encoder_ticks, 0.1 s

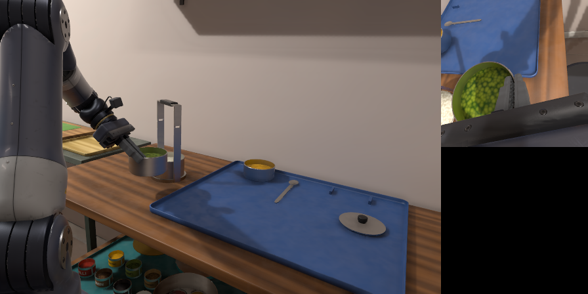R joints -43 28 85 -43 91 124, 435 143 133, 23 -71 -66, -95 -31 1, 4. Torso joints 376. Base. Camera -133 -445 401, 83 49 -28, 52 -85 5
1560,2371,3021,1563,3086,3455,4,376,0,0,2048

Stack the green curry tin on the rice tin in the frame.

1523,2422,2934,1553,3097,3420,0,377,0,0,2048
